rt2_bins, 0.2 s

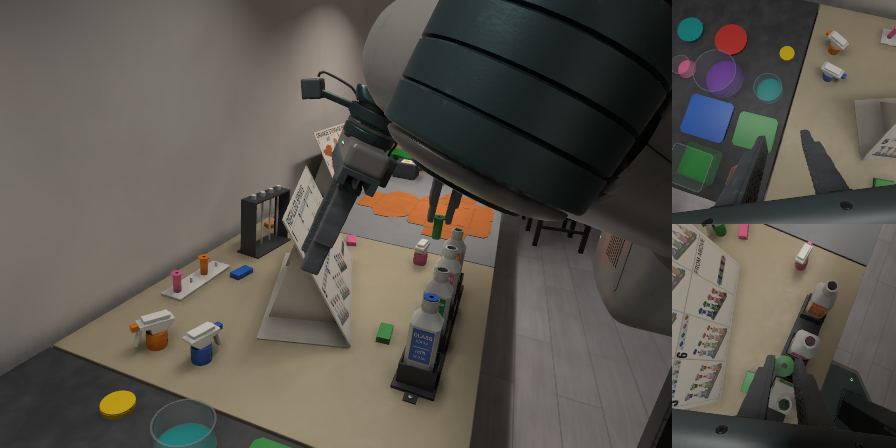R 415 -105 264, 10 -34 -94, -96 -27 -1, 25. L 530 290 307, 30 13 -94, 41 -91 0, 45. Base. Camera 323 799 563, 31 -88 -36, -93 -36 9

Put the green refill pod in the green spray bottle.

0 117 154 122 128 129 139 212 128 128 127 128 128 128 164 128 128 128
